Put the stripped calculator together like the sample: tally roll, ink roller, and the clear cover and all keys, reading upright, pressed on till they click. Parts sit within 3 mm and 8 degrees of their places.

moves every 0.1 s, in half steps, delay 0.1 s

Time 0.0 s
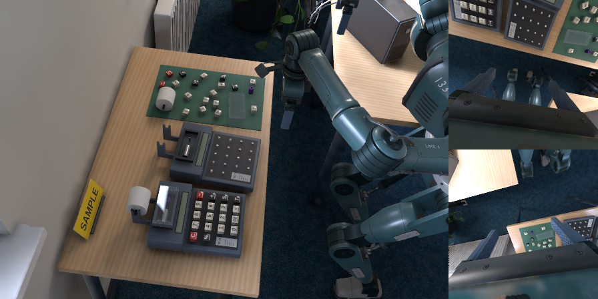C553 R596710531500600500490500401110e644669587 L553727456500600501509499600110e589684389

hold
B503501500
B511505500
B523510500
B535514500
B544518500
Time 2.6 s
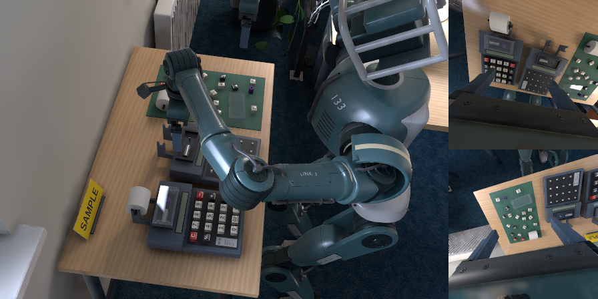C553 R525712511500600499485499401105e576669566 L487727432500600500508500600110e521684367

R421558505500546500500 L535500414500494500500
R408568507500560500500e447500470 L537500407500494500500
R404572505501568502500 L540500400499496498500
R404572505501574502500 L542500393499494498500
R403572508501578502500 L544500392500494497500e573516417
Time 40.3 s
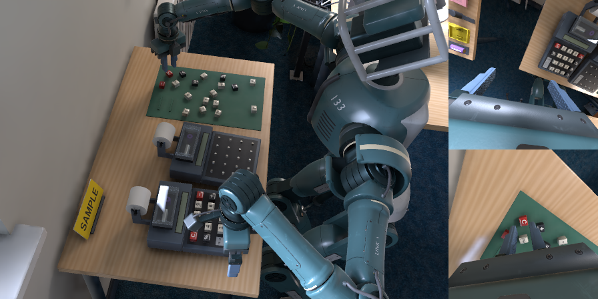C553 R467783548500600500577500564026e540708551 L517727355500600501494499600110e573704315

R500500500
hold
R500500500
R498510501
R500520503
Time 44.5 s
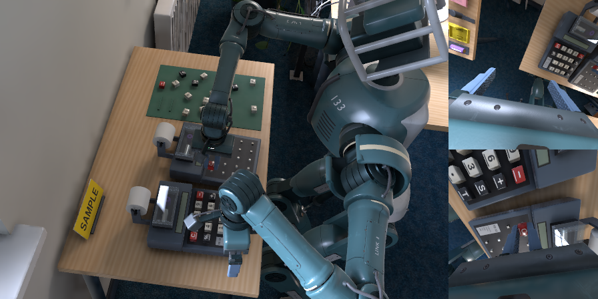C553 R507779443500600500401500517017e526701512 L517727355500600501494499600110e573704315

R500518500
R500516500
R500516500
R500518500
R500520500
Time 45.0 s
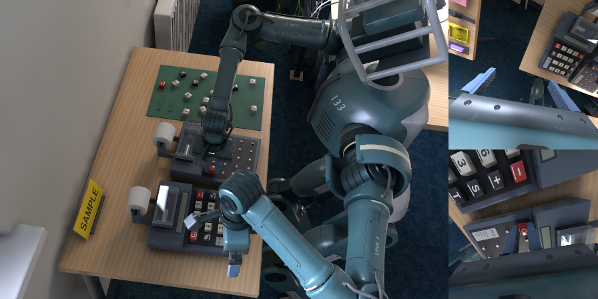C553 R507784443500600500402500518017e525704511 L517727355500600501494499600110e573704315

hold
R500516500
R500506500
R500496500
R500494500
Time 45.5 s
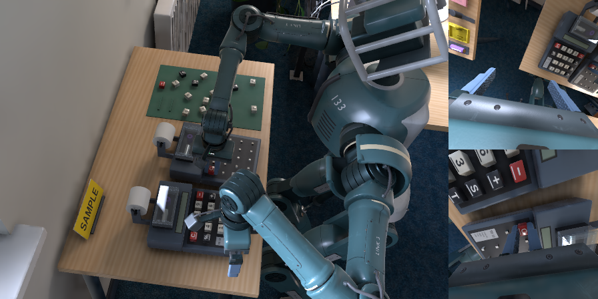C553 R507784443500600500402500518017e525705511 L517727355500600501494499600110e573704315

hold
hold
hold
R500500500
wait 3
R500500500500500500510
R500500500500500500509
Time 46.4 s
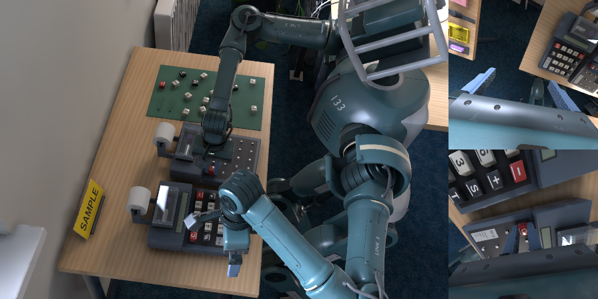C553 R507784443500600500402500518017e525705512 L517727355500600501494499600110e573704315

hold
hold
R501498502
R500480503500504500500
R499458506500510500500
R499450538500530500500
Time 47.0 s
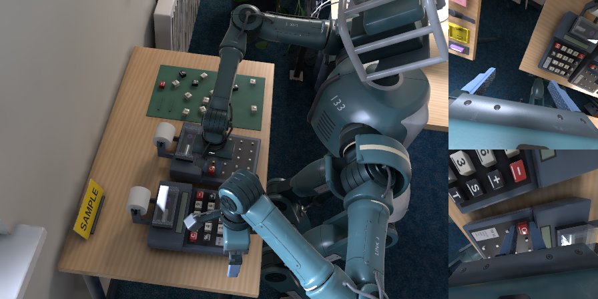C553 R507782443500600500402500519026e525704512 L517727355500600501494499600110e573704315

R500454580500554500500
R498468607500574500500
R500486613500584500500
R500498610500588500500
R499502606502588499500e540486580
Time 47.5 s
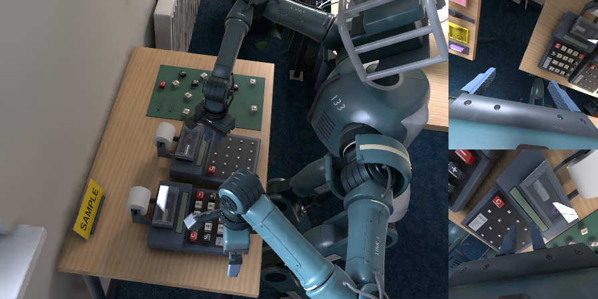C553 R507772464499600500425500566026e531696532 L517727355500600501494499600110e573704315

R500506603502588499500e543490573
R499508598500588500500e546496571
R497508600500588500500e549500568
R499508601500588500500e553500563
R501512604502588499500
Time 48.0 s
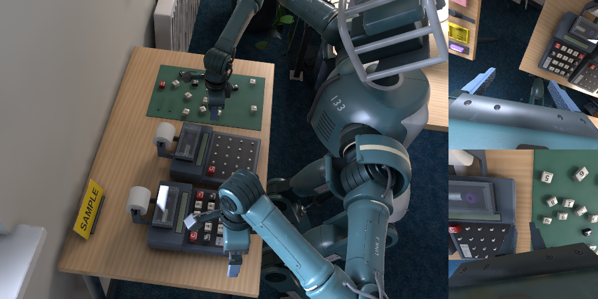C553 R507774492499600500498500600026e543694553 L517727355500600501494499600110e573704315

R499514608502588499500
R499520611500584500500
R499528608500576500500
R500534583502556499500
R499534551503534500500
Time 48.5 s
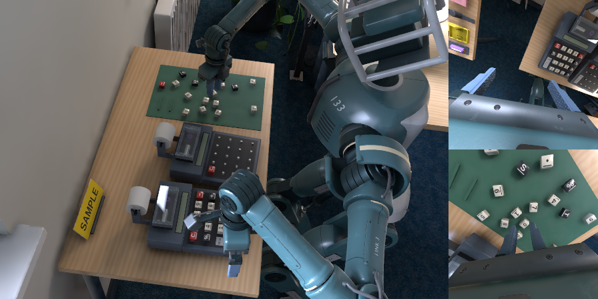C553 R506779521500600499570501572026e559698568 L517727355500600501494499600110e573704315

R501524524503516500500
hold
R500500500500500500500
hold
R499500498
R498508501
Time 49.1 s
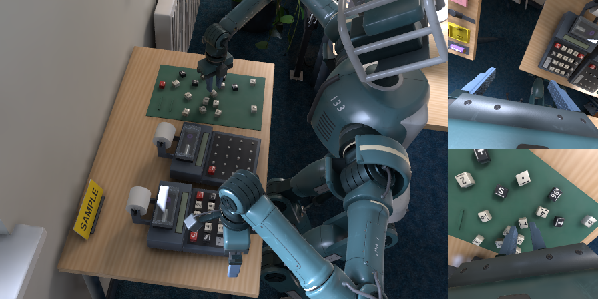C553 R507784528500600500581500559026e561700570 L517727355500600501494499600110e573704315

R498518501e491502494
R500526500e492506496
R500530500e492508496
R500524500
R500514500500502500483
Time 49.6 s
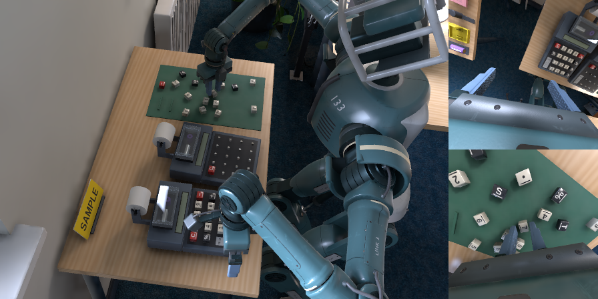C553 R506789528500600500580500559026e560701569 L517727355500600501494499600110e573704315

R500508500
hold
hold
hold
R500498500
R500496500
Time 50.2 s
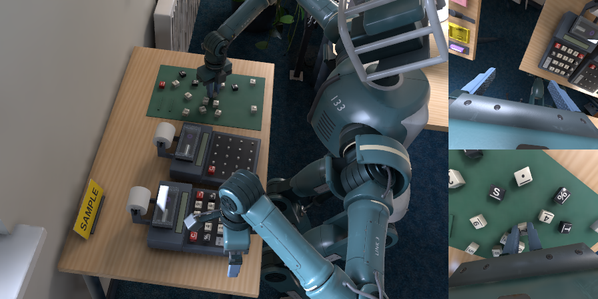C553 R506791528500600500581500559017e559702569 L517727355500600501494499600110e573704315

R499480496500492500500
R500462490500482500500
R501446464500462500500
R502442433500440500500
R501450412500424500500
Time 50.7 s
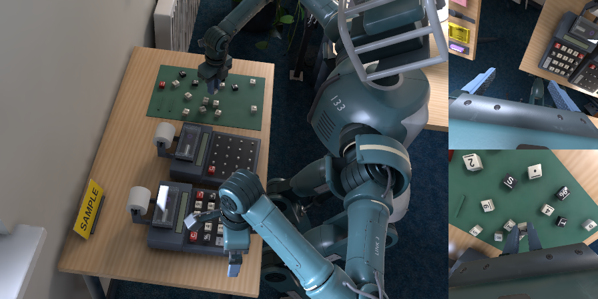C553 R506782523500600500567500574017e560699569 L517727356500600501494499600110e573704315

R502466403499416498500e453474458
R502478403499414498500
R502486406500414500500
R503490408500414500500
R501492409499414498500
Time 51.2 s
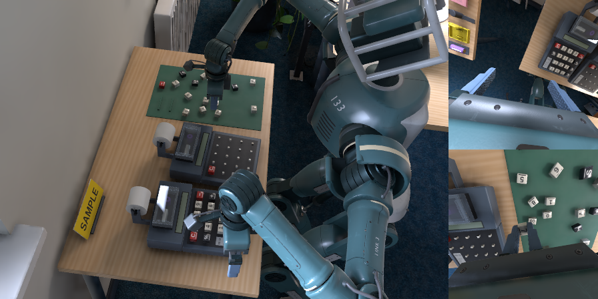C553 R507774497500600501494499600017e547694557 L517727355500600501494499600110e573704315

R501494409499416498500
R501496409498416501500
R503496405498414501500e459500433
R504498402500414500500e459502423
R503506398500418500500e461512414
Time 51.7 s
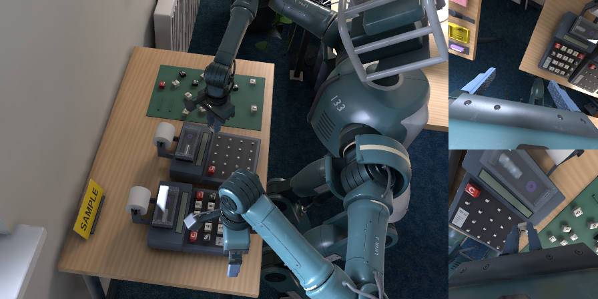C553 R508773472500600500424500565017e535695540 L517727356500600501494499600110e573704315

R502514396499426498500e465518411
R501520419497444500500
R503526450498464501500
R500520477498482501500
hold
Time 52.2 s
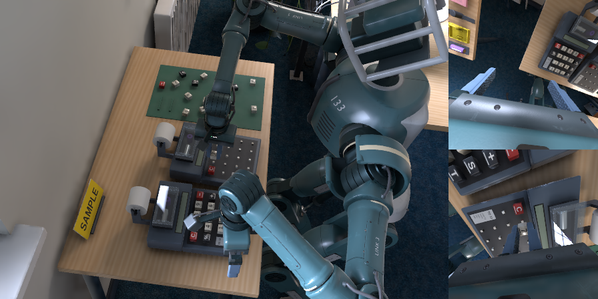C553 R509778451500600500402500518017e527699521 L517727355500600501494499600110e573704315

hold
hold
R501510502
R501522502
R503522500
R503518500
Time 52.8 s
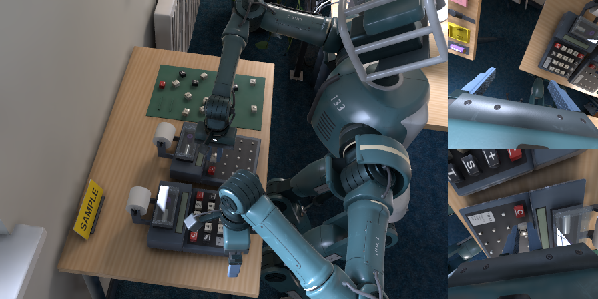C553 R509780451500600500401500517017e527701520 L517727355500600501494499600110e573704315

R500516500
R500516500
R501520502
R501520502
R501520502
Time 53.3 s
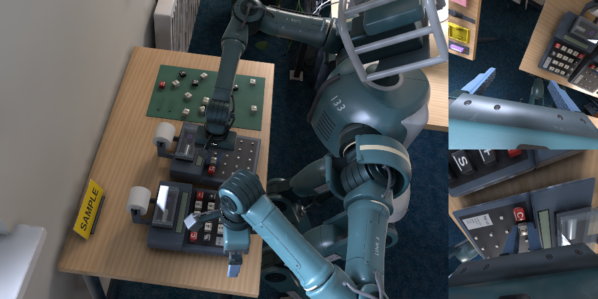C553 R509784451499600500401500517017e526703519 L517727355500600501494499600110e573704315

R501518502
R501508502
R501498502
R501496502
hold
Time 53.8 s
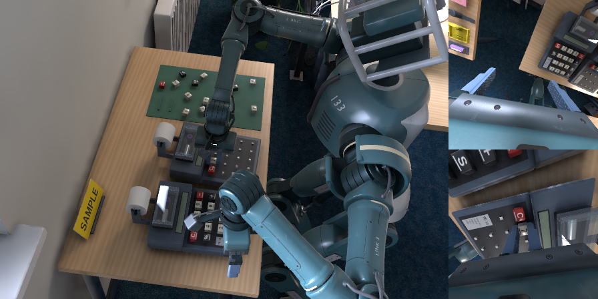C553 R509784451500600500401500517017e526703519 L517727355500600501494499600110e573704315

hold
hold
R500500500500500500500
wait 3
R500500500500500500510
R500500500500500500508
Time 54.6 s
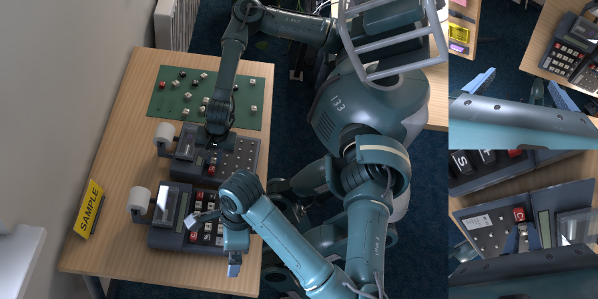C553 R509784451499600500401499517017e526703519 L517727355500600501494499600110e573704315

hold
hold
R500498500
R501480502502506499500
R499456506502514499500
R495442526500540500500
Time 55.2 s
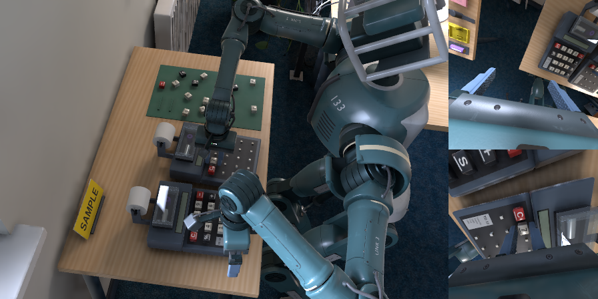C553 R509782451500600500402500518025e527702519 L517727355500600501494499600110e573704315

R490442553500570500500
R487458570500586500500
R487478575500590500500
R487494575500590500500e526484558
R487502572500590500500e526486551
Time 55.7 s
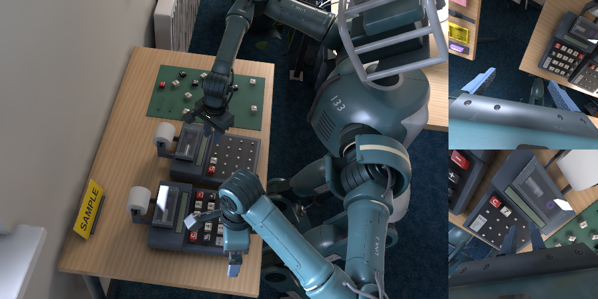C553 R506770465500600500431500572025e531695533 L517727355500600501494499600110e573704315

R487506570500590500500
R488506567500590500500
R488508567500590500500
R487510570502588499500
R486512571502588499500e526500538
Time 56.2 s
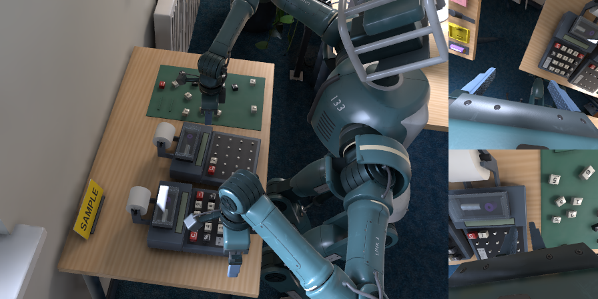C553 R503771484500600499508501600025e538693546 L517727355500600501494499600110e573704315

R487516572500590500500e526498535
R487526575501590502500
R487534575501586502500
R490542560500570500500
R494542535500548500500
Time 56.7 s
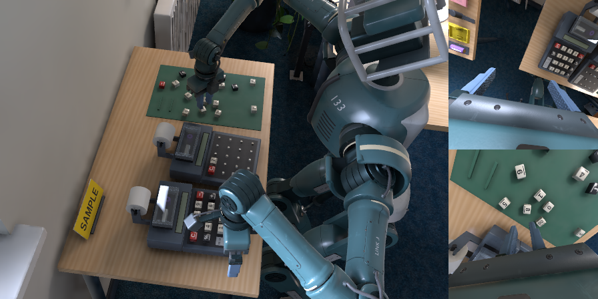C553 R499777504500600500579500561025e546695556 L517727355500600501494499600110e573704315

R499530516502526499500
R498512504
hold
R500500500
hold
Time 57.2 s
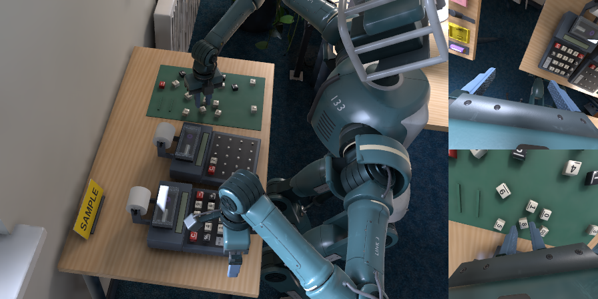C553 R498784508500600500591500541025e546698557 L517727355500600501494499600110e573704315

R500508500
R502520499
R503528500
R500530500
R500524500
R500516500500500500484
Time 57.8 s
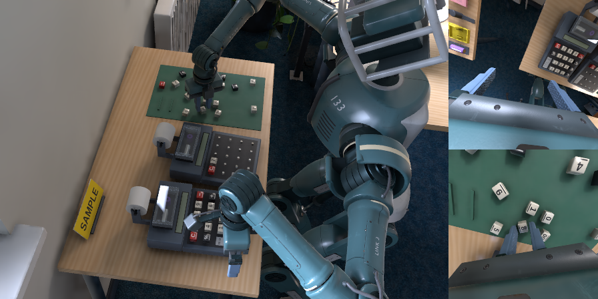C553 R498789508500600500591500541025e545700556 L517727355500600501494499600110e573704315

hold
hold
hold
hold
R500498500
R500494500
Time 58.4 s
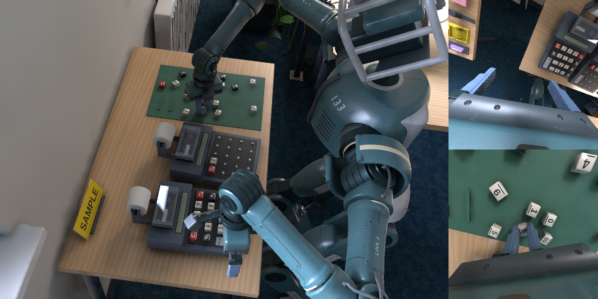C553 R498791508500600500591500541017e545701556 L517727355500600501494499600110e573704315

R501480494498488501500
R502464489500472500500
R507456472500448500500e496476491
R511458452500426500500e488476481
R512466443500416500500e485480476
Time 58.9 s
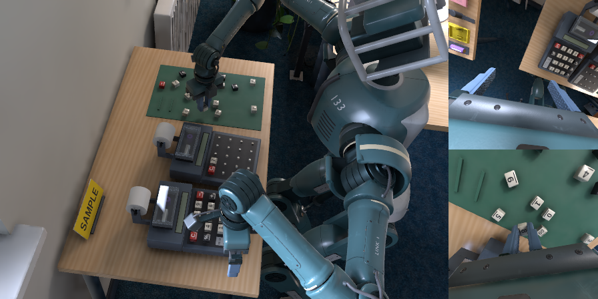C553 R499783504500600500576500565017e545698556 L517727355500600501494499600110e573704315

R513476440500414500500
R512482443500414500500
R513486445499414498500
R512490446499414498500
R512490446500414500500
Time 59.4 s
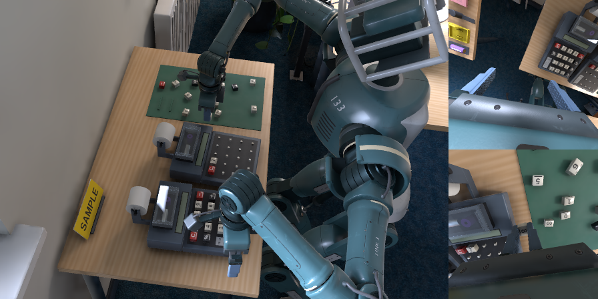C553 R503777489500600500505500600017e540695549 L517727355500600501494499600110e573704315

R512492446500414500500
R512492446500414500500e480494463
R513492445500416500500
R513492440499416498500
R515496436499414498500
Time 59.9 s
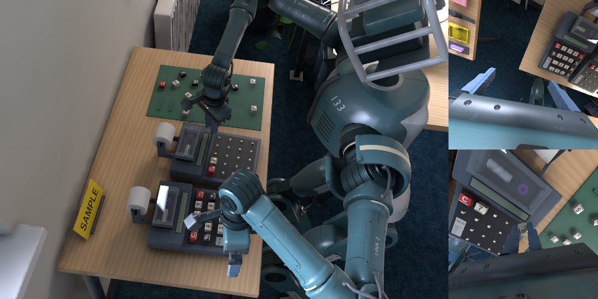C553 R506775474500600500431500573017e535695540 L517727355500600501494499600110e573704315

R515502434500416500500
R514510442498430501500
R510520457500450500500
R505518476500472500500
hold
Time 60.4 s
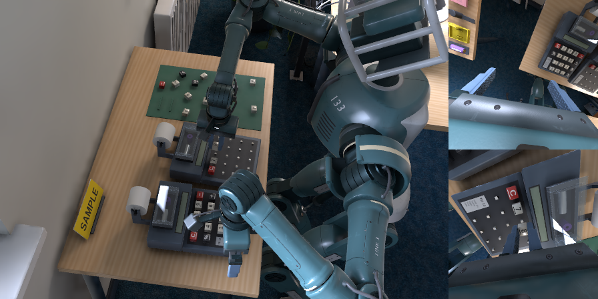C553 R510777459500600500402500519017e529698528 L517727355500600501494499600110e573704315

hold
hold
R500512500
R500522500
R501522502
